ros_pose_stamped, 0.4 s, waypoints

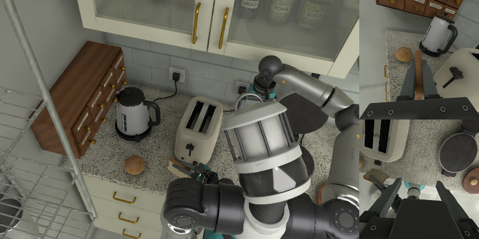R 432 -24 379, 0 0 -100, 0 -100 0, 80. L 333 225 160, 52 79 -33, 84 -40 36, 12. Camera -302 191 1194, 64 4 -77, 12 -99 5
right_pose: {position: {x: 0.4319, y: -0.0239, z: 0.3785}, orientation: {x: -1.000, y: 0.000, z: 0.000, w: 0.000}}
right_gripper: {position: 0.0800}
left_pose: {position: {x: 0.3331, y: 0.2251, z: 0.1599}, orientation: {x: -0.627, y: -0.520, z: -0.554, w: 0.170}}
left_gripper: {position: 0.0117}

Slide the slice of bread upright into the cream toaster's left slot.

right_pose: {position: {x: 0.4320, y: -0.0239, z: 0.3787}, orientation: {x: -1.000, y: 0.000, z: 0.000, w: 0.000}}
left_pose: {position: {x: 0.3808, y: 0.1578, z: 0.2799}, orientation: {x: -0.745, y: -0.338, z: -0.560, w: 0.132}}
left_gripper: {position: 0.0111}
